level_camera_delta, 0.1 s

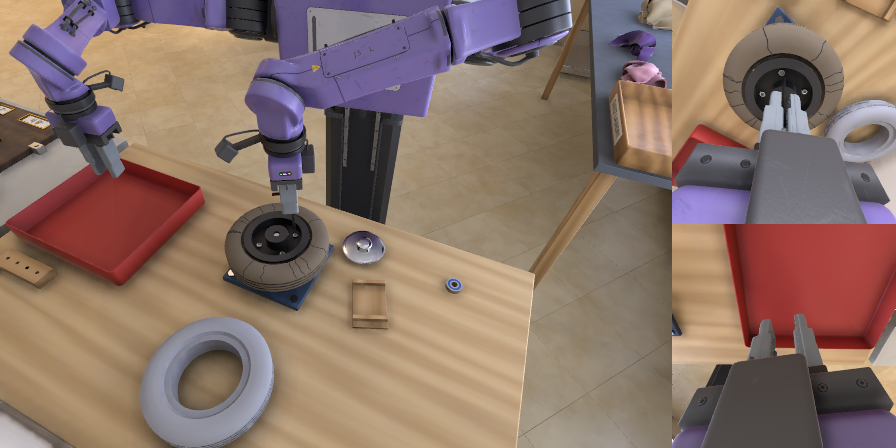R -429 466 573, 0 100 0, -98 0 21, 25. L -74 469 482, 0 100 0, 11 0 -99, 8. Base. Camera 637, 1 73 68, 100 -2 0

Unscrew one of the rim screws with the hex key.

R500500500 L499518504500500500492 B500500500
